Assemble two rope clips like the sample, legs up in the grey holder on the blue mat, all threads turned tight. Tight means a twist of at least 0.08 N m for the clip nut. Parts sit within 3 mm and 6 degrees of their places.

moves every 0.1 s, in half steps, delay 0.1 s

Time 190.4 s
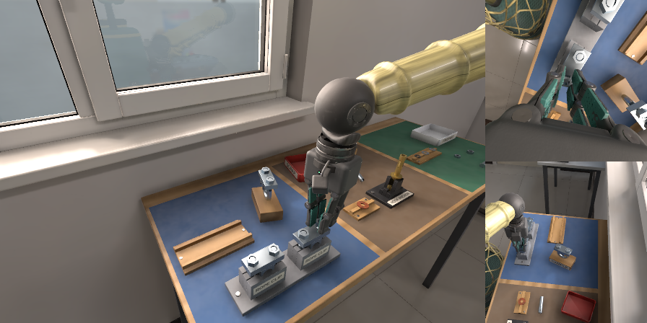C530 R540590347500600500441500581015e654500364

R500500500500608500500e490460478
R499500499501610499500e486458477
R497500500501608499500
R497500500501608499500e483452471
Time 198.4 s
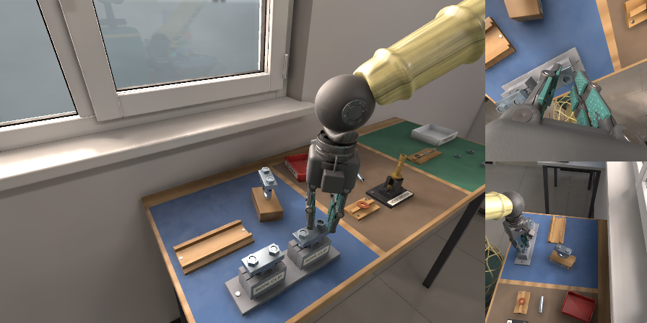C530 R539589346500600501599500489028e644472346

R499500499500388500500e525558544
R499500499500388500500
R500500500499388501500e520552534
R499500499499388501500
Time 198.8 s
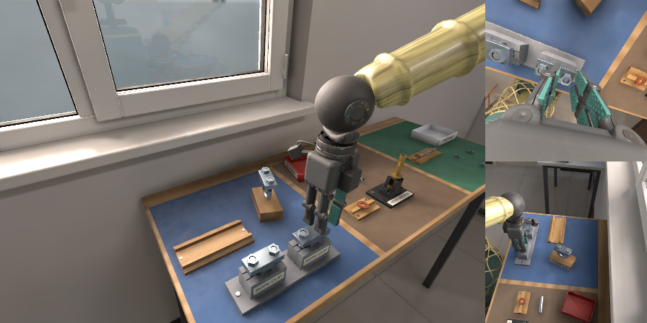C530 R539589347500600500575500566028e649484355

R500502500499392501500e517550529
R499500499500392500500
R500500500501392501500e513546525
R500500500499394501500
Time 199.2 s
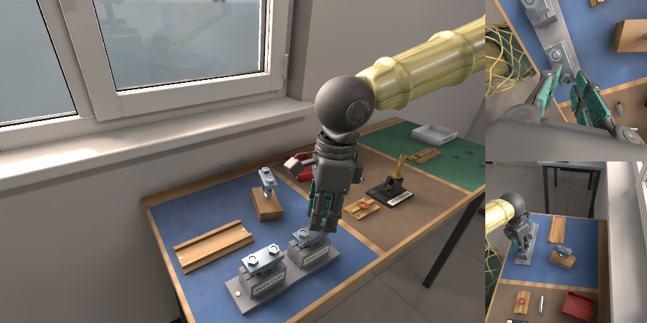C530 R539589347500600500503500600028e653494361

R500502500499394501500e508542521
R500500500500394500500e507540520
R499500499500394500500
R499500499499394501500e505536515
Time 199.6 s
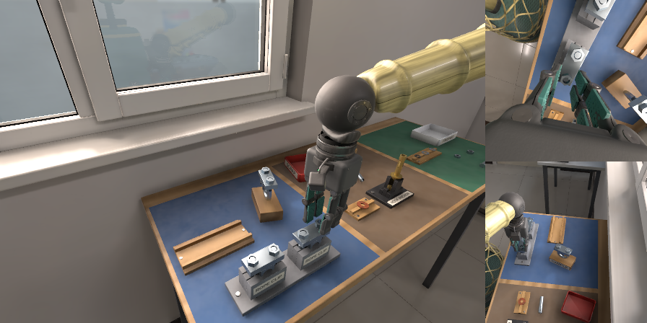C530 R540589347500600500431500572028e655503366

R500500500499392501500
R500500500500392500500e506536517
R500498500501394501500
R499500499499394501500e504534514
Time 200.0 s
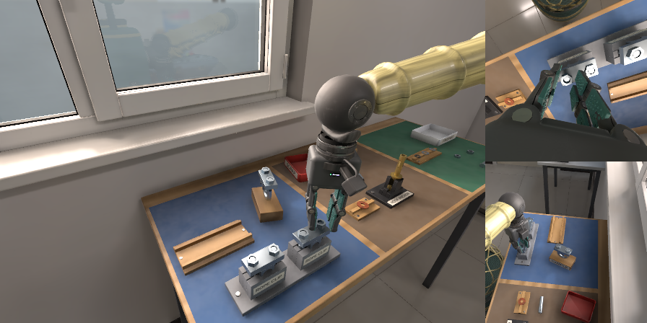C530 R540589347500600500400500501028e656510369

R500500500499392501500
R500502500500394500500e502532513
R499500499500394500500
R499500499500394500500e501530511
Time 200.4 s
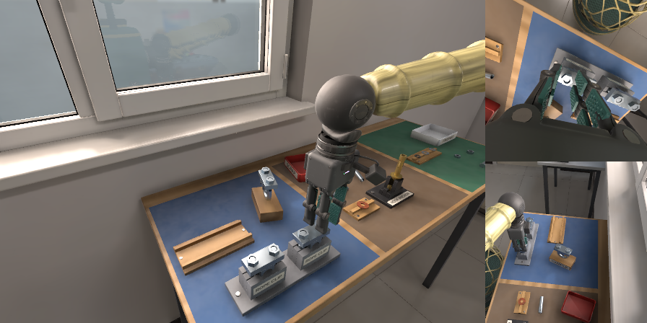C530 R540589347500600500429500430028e657517372

R500500500500394500500
R500502500499406501500e500528508
R500504500499446501500
R500508500500482500500
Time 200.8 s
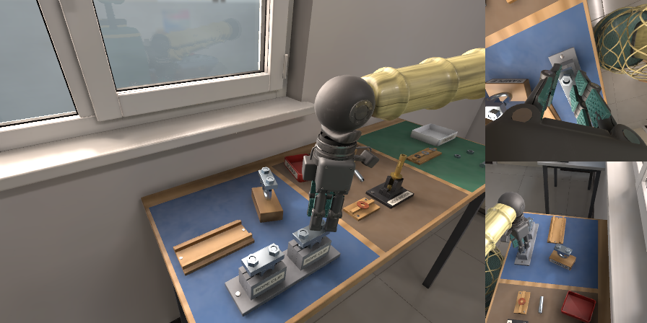C530 R540589347500600500497500400028e656523374

hold
R499502499
hold
hold
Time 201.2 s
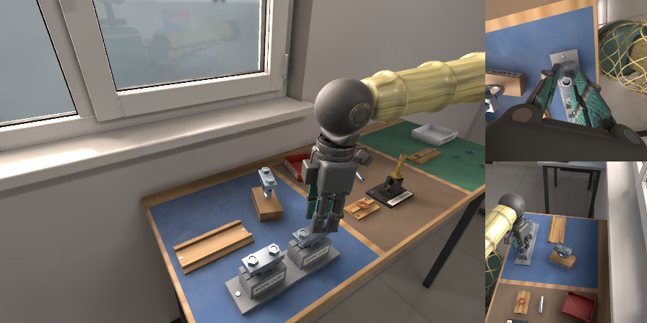C530 R540590347500600500505500400028e656524374

R500500500500502500481
R499500499500512500500
R499500499500548500500e500490497
R500500500500584500500
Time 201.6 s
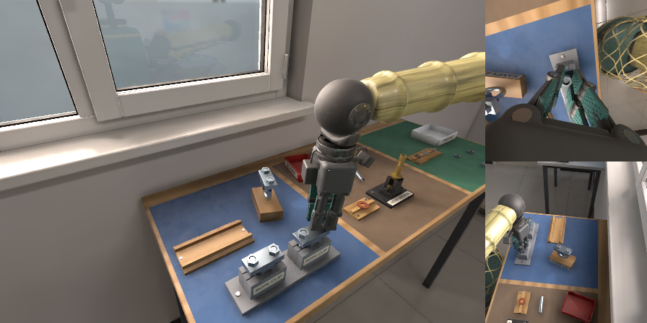C530 R540590347500600500497500400015e656524374

R500500500501602499500e500474492
R499500499501606499500
R499500499500606500500e498474490
R499500499500606500500
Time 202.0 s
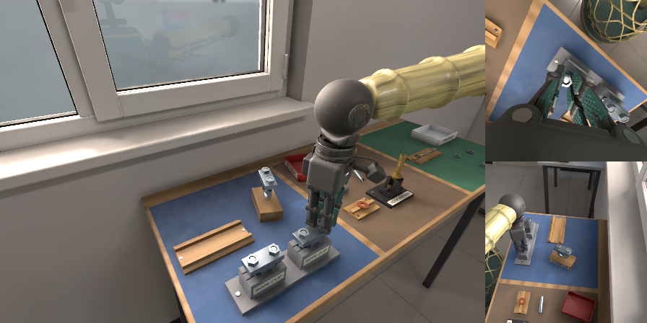C530 R540591347500600500430500429015e656518372

R500500500500606500500e499472489
R500500500501608499500e497472489
R499498499501608499500
R499498499501606499500e495468487
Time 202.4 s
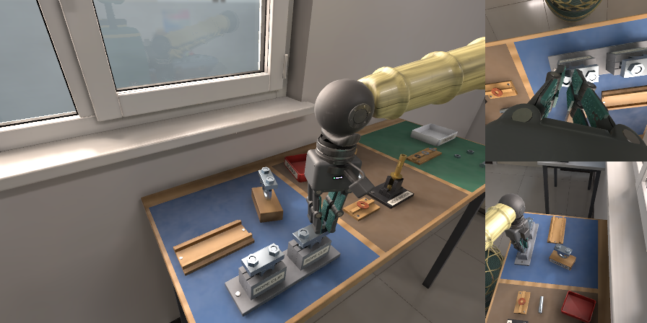C530 R540591347500600500400500501015e656512370

R499500499501606499500
R499500501500606500500e496470486
R499500501500606500500
R500500500501606499500e494466483
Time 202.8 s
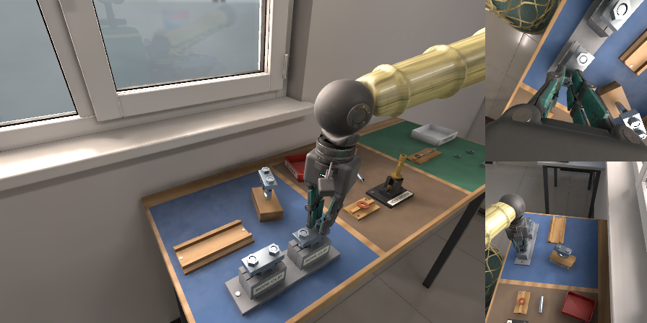C530 R540591347500600499430500571015e655505367

R499500499501606499500
R500500500501606499500e492462482
R500500500501606499500e491462481
R497500500501608499500e486460479
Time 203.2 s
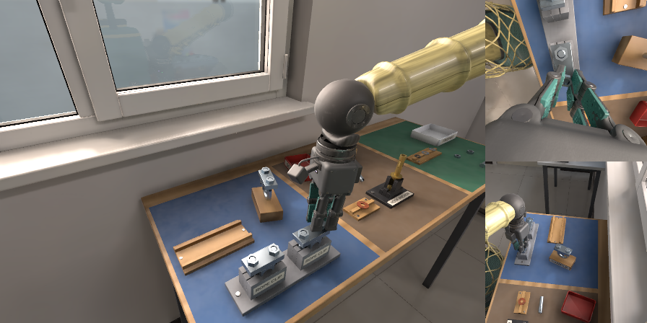C530 R540591347500600500501500600015e653497363

R499500499501610499500
R499500499501612499500e485452472
R500500500501612499500
R500500500501612499500e480452468
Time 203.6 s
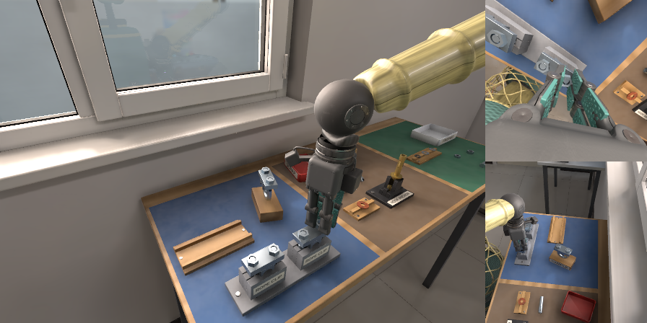C530 R539591346500600500574500568015e650488358

R500500500501612499500
R499500499501612499500e475446462
R497500500501614499500
R499500501501604499500e471448458
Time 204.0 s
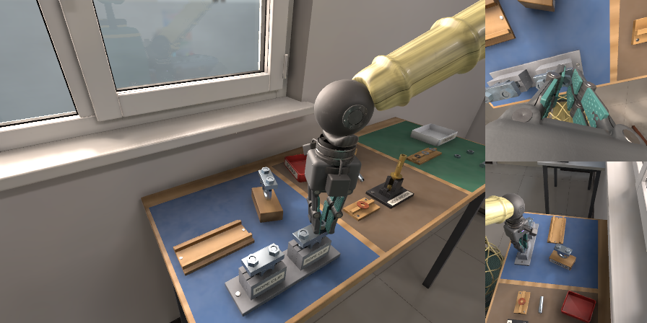C530 R539591346500600500600500491015e646476350

R500500500500564500500
hold
hold
hold
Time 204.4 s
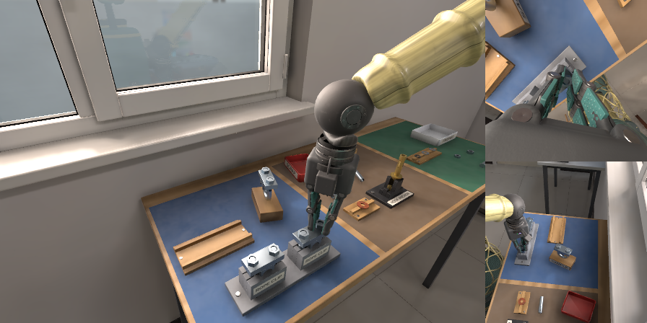C530 R540591347500600500589500454015e642470344

R499494499501500499513
R499488499501492499500
R500490500500452500500e521522519
R500496500499408501500e532550542
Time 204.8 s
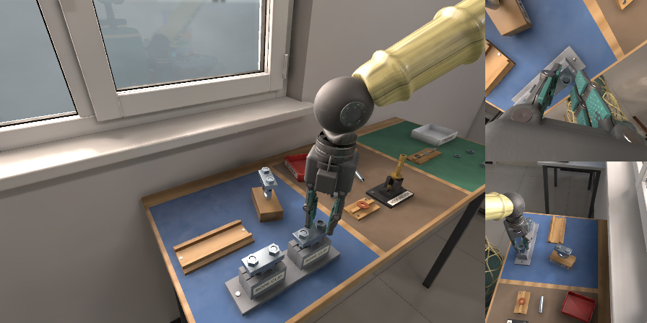C530 R539589346501600500591500459028e642469344

R500502503499388501500
R499502501499386501500e528558544
R499500499500388500500e525558541
R500500500500390500500
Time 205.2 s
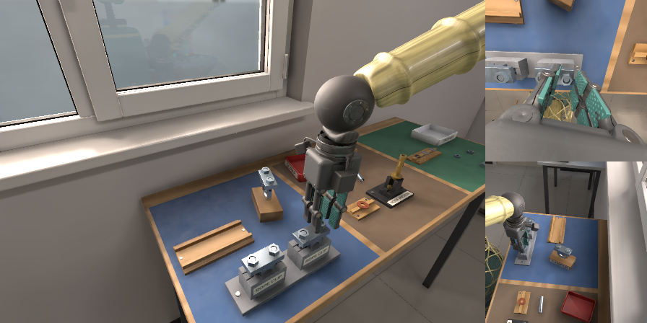C530 R539589347500600500592500538028e648480352

R500500500499390501500e520550532
R499500499499392501500
R500500500499394501500e515548528
R500500500500392500500
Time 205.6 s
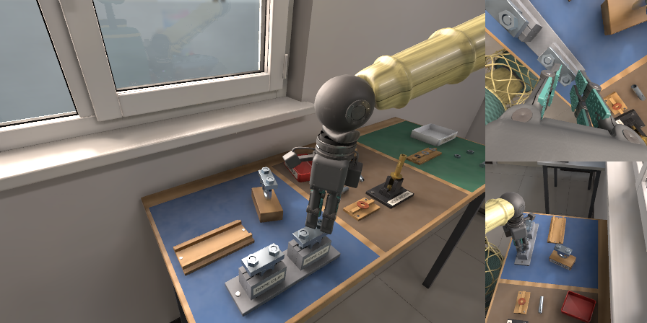C530 R539589347500600500536500593028e652491359

R500500500501394501500e511544524
R499500499499394501500
R500502500499394501500e508542521
R500500500500392500500
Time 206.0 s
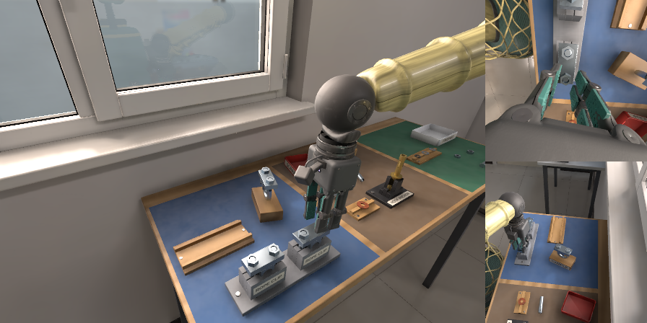C530 R539589347500600500459500591028e654500364

R500500497500392500500e508538518
R499500499500394500500
R500500500499394501500e504536514
R500498500499394501500
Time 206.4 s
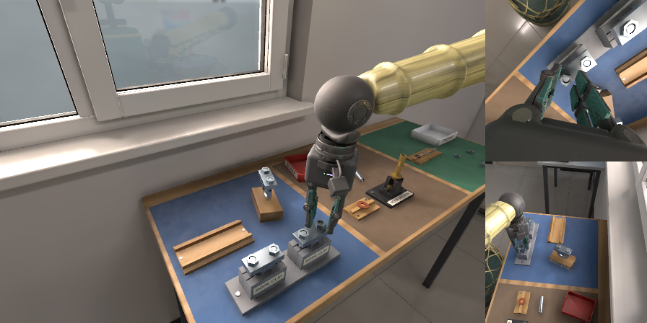C530 R540589347500600500406500535028e655508368

R500500500499394501500e504536514
R500500500500392500500
R499502499500392500500e501534514
R499500499499394501500
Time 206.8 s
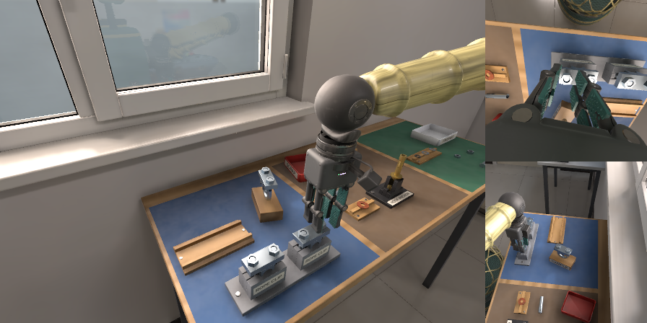C530 R540589347500600500410500457028e656514371

R500500500499394501500e503532511
R500500500501394501500
R499500499500392500500e499526510
R499500499500400500500
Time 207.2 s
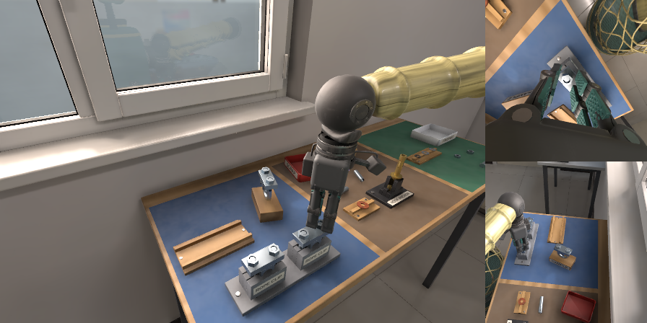C530 R540589347500600500467500406028e657521373

R500508500500438500500
R500510500500478500500
R500508500
hold
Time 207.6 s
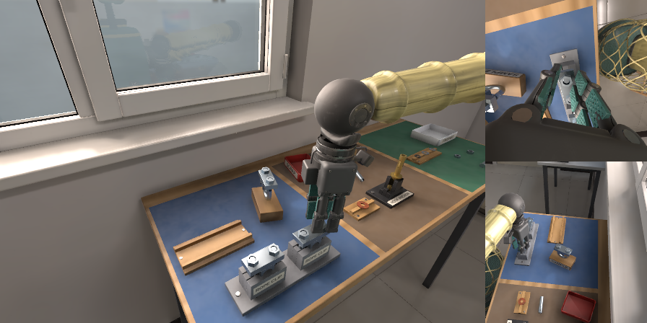C530 R540590347500600500504500400028e656524374

hold
hold
R499500499500502500481
R499500499500510500500e501504501
R499500499500546500500e503498500
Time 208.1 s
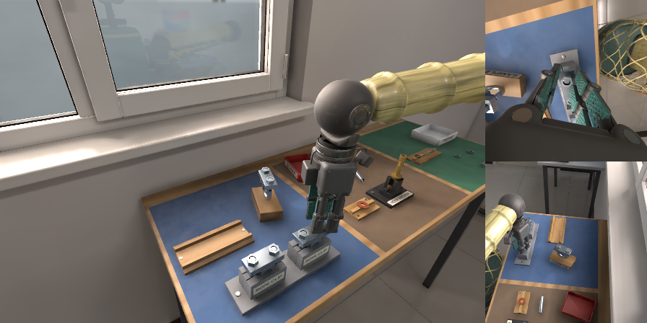C530 R540591347500600500503500400026e656524374

R500500500500584500500
R499500499500602500500e500474492
R499500499500606500500e500476492
R500498500500606500500e501474490
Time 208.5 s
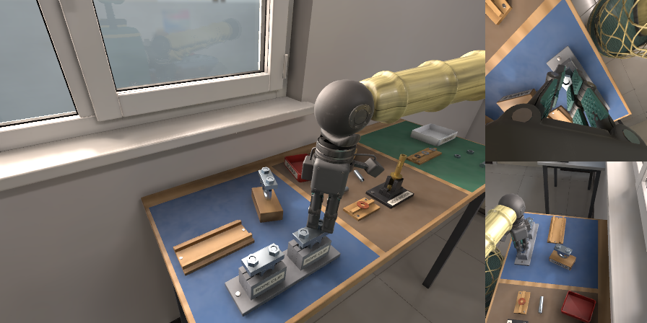C530 R540591347500600500453500412015e656521373

R500498500501606499500e498472490
R499498499501606499500
R499500499500608500500e497470489
R500498500500606500500
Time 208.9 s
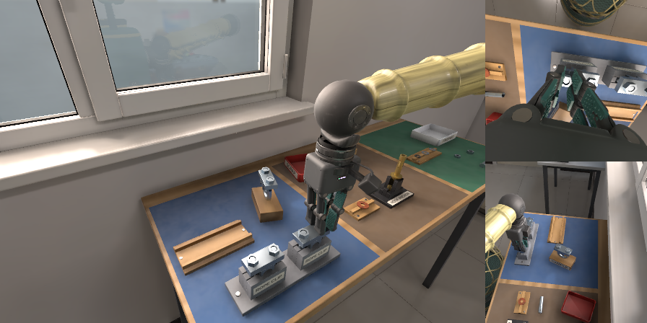C530 R540591347500600500404500471015e656515371

R500498500500606500500e498472487
R499498499501606499500
R499498499501608499500e495468487
R500498500501608499500
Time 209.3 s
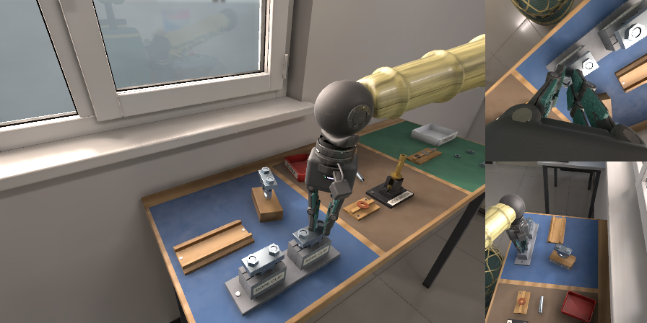C530 R540591347500600500412500547015e655508368

R500500500500606500500e495468485
R500500500500606500500e496468483
R499498499501606499500e491466483
R499498499501606499500
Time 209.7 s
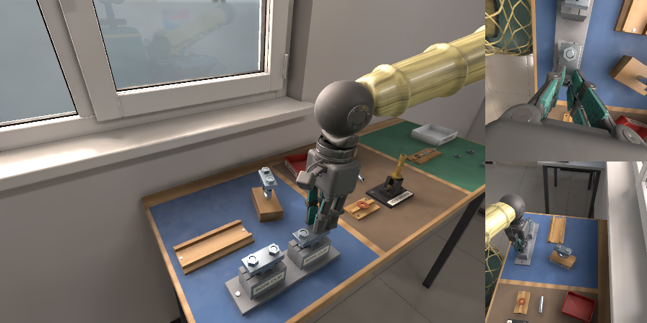C530 R540591347500600499472500596015e654501365

R497500500501606499500e489458479
R500500500500606500500e490462478
R500500500500608500500e489460476
R500500500501610499500e486454474
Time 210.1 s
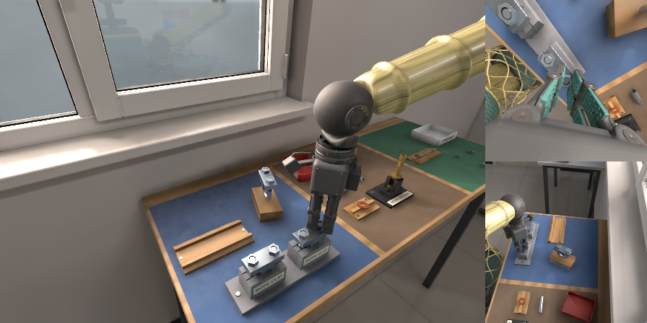C530 R539591347500600500549500587015e652493361

R500500500501610499500
R500500500501610499500e480448466
R500500500501612499500e477450466
R499500499501612499500e474448463
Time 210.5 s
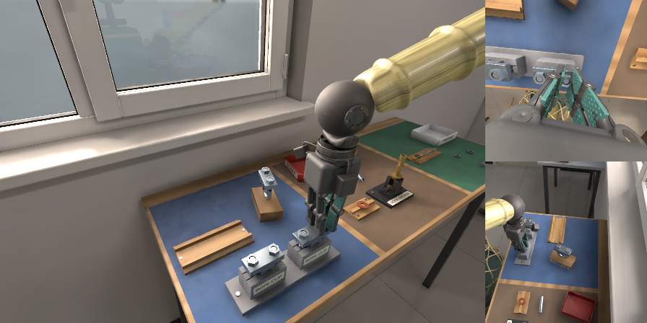C530 R540591347500600500597500524015e649482354

R497500500501606499500
R499500499501570499500e480464471
R500500500500528500500
hold
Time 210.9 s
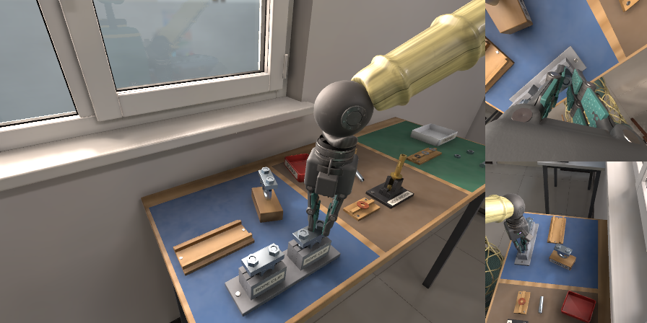C530 R539591346500600500589500455015e643472347

hold
hold
R499492499501498499513
R500486500500492500500
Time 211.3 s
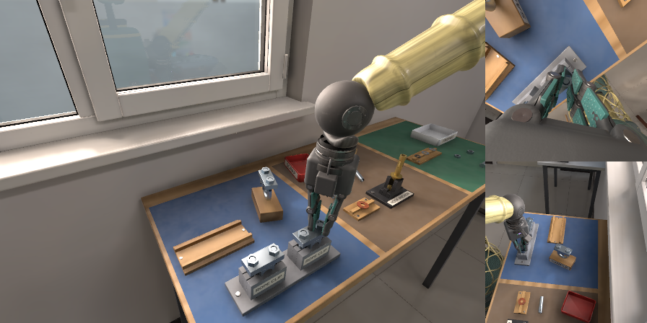C530 R540591347500600500588500453015e643473347

R499486499499454501500
R499496499499412501500e524544536
R500502503500392500500e525556544
R500502503500390500500e525558541
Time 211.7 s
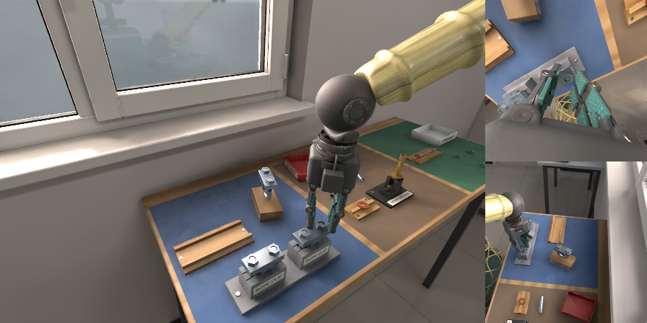C530 R539589346500600500599500485028e647477350

R499500499500388500500
R500500497499388501500e520550532
R499500499499390501500e519552533
R500500500499392501500
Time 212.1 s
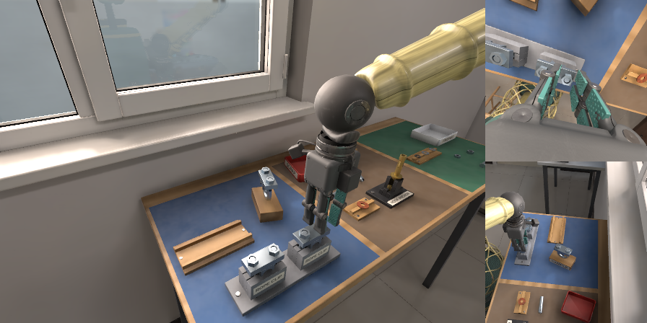C530 R539589346500600500578500563028e651488358

R500500500500392500500e513544525
R500500500500394500500
R500502500500394500500e510542522
R500500500499392501500
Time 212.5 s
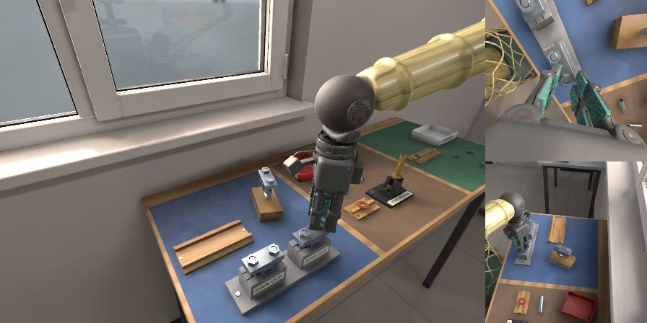C530 R540589347500600500509500600028e654497363

R499500499499394501500e508538518
R499500499501394501500
R500500500500392500500e504536517
R500498500499394501500
